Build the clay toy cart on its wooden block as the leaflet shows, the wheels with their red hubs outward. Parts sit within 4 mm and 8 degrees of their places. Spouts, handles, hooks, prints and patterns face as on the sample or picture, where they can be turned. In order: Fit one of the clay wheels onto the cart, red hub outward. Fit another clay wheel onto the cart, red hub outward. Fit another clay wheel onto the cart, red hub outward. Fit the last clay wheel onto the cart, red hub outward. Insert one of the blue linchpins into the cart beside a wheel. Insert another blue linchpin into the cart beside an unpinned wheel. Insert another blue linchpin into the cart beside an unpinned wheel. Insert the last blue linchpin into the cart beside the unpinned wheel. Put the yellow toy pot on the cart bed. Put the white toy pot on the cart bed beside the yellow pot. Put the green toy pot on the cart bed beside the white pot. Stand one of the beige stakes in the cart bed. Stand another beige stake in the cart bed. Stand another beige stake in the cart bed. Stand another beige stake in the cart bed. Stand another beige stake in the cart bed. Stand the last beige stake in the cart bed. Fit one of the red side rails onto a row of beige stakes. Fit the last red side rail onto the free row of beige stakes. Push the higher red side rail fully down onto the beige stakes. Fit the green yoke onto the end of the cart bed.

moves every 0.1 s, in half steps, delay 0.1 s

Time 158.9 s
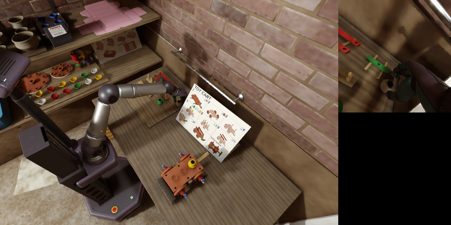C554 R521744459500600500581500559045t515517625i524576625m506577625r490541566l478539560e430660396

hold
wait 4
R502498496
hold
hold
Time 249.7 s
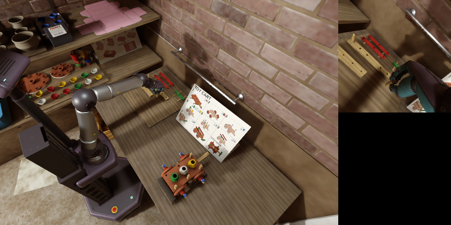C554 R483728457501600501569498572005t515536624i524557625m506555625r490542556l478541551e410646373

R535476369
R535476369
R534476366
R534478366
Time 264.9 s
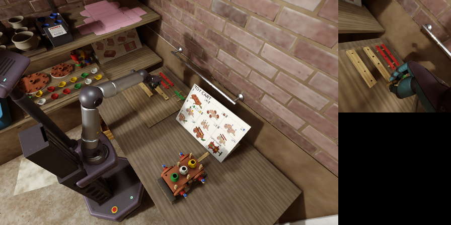C554 R477729471501600501554499584005t515535624i524555625m506554625r490542556l478542551e414647377

R539480369500504500500
R538480370500504500500
R538478370498506499500
R538478370
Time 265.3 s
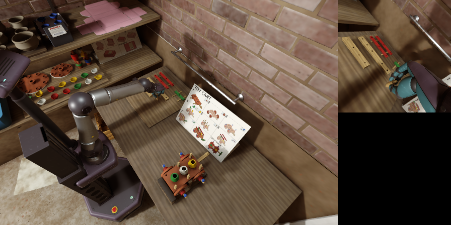C554 R484726448501600502556498583005t515535624i524555625m506554625r490542556l478542551e407644367

R538480370500504500500
R538480370500504500500
R536480370500506500500
R533478368
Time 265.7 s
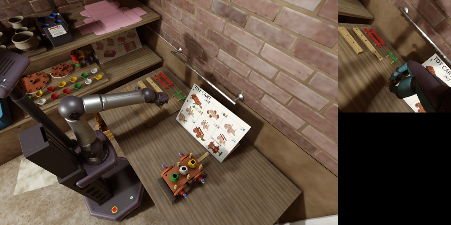C554 R491723426502600501559498581005t515535624i524555625m506554625r490542556l478542551e401643362

R529480366500504500500
R527480367500504500500
R524480368500504500500
R522478367500504500500i498492497m500497499r500501500
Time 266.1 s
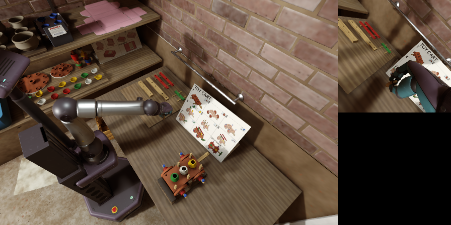C554 R496719403502600501561498579005t515535624i524555625m506554625r490542556l478542551e398643360

R518480366500504500500
R514480366500506500500
R509480366
R506480365500506500500
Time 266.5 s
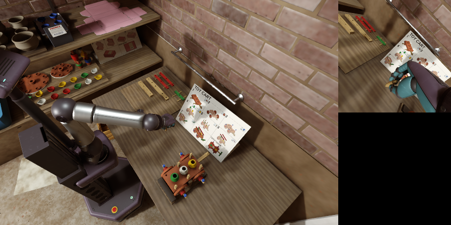C554 R499716379502600502563497577005t515535624i524555625m506555625r490543556l478542551e398643360

R503480366
R501480365500504500500
R501480367500504500500
R499480366500504500500
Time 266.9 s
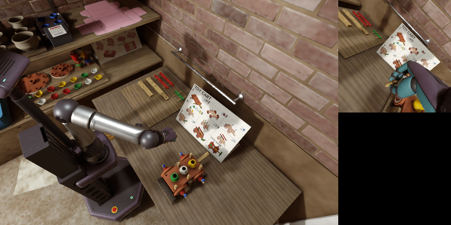C554 R500712356502600502565497576005t515535624i524555625m506555625r490543556l478542551e402644358

R499480366500506500500
R497480365
R497492378500504500500
R497512398500504500500
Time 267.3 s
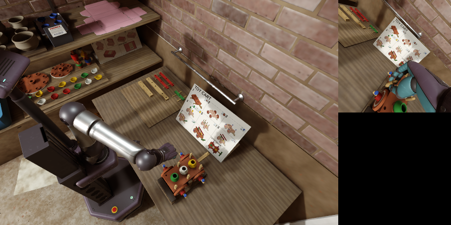C554 R499709329503600502568497574005t515535624i524555625m506555625r490543556l478542551e410645354

R498532431
R498542464
R499538488
hold
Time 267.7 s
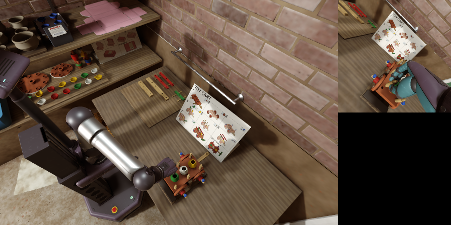C554 R499714320503600502569497573005t515535624i524555625m506555625r490543556l478542551e415646351

hold
R499500502
hold
hold
hold
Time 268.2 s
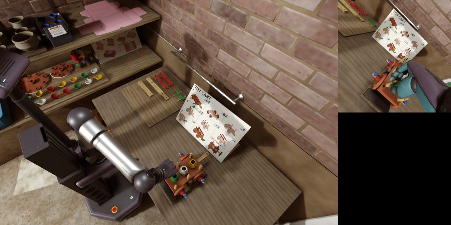C554 R499716320502600502569497573005t515535624i524555625m506555625r490543556l478542551e415646351

hold
R499500502
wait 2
R498512504
R498524504
R498530504
R499524502
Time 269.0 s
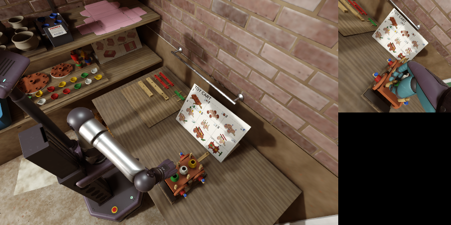C554 R499719321502600502569497573005t515535624i524555625m506555625r490543556l478542551e416646350

R498514499500502500500
R498506499
hold
hold
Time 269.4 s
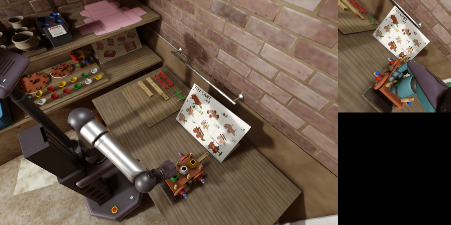C554 R499721321502600502569497572005t515535624i524555625m506555625r490543556l478542551e416647350

hold
R499506502
R499514502
hold
R498506499
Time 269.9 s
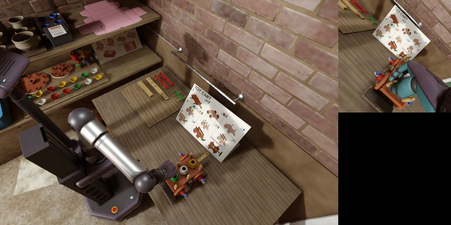C554 R499723321502600502569497572005t515535624i524555625m506555625r490543556l478542551e416647350

Rt502511497
R498500499
hold
Rt502508498i498494498
Rt501503499i499498499m500499499
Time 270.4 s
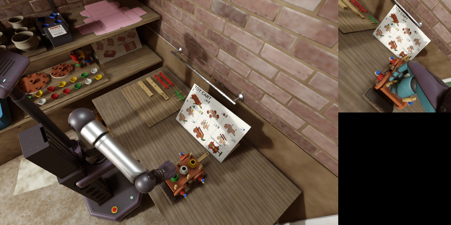C554 R499723321502600502569497572005t515535624i524555625m506555625r490543556l478542551e416647350

Rt500499500i500501500m500501500
Rt500497500i500503500m500504500
Rt500495500i500505500m500505500
Rt500486500i500515500m500516500r500500503l500499504
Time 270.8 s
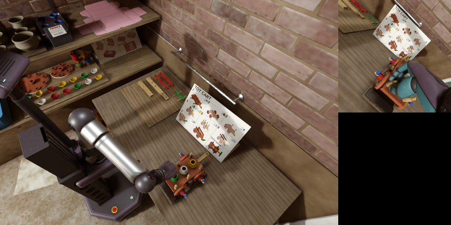C554 R499723321502600502569497572010t515532624i524558626m506557625r490543556l478542551e416647350

Rt500489500r500499504l500499503
Rt500494500r500497505l501498506
Ri499503500r500498506l500500503
Rr500500504l500500503
